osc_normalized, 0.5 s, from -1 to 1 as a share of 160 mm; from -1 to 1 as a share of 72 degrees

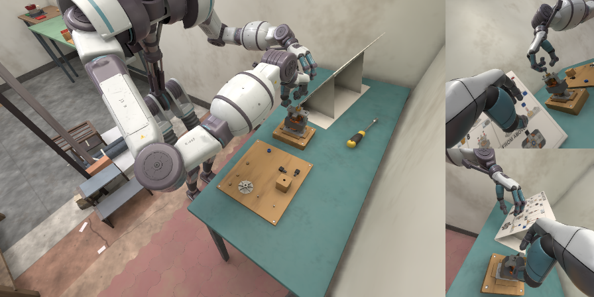R 543 189 977, 1 5 -100, 26 96 5, 9, tips 24 37 133, 26 79 136, 8 54 93. L 498 394 958, 53 -31 -79, -67 41 -61, 40, tips 21 -28 153, 30 -89 155, 6 -89 154. Base. Camera 802 -479 1524, -48 45 -76, 78 62 -12

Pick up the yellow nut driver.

[-0.002, -0.001, 0.071, 0.000, 0.000, 0.000, 0.85, 0.000, 0.000, 0.000, 0.000, 0.006, 0.006, 0.001, 0.000, -0.007, 0.000, 0.000, 0.000, 0.000, 0.000, 0.000, 0.31, 0.000, 0.000, 0.000, 0.000, 0.000, 0.000, 0.000, 0.000, 0.000, 0.000, 0.000, 0.000]
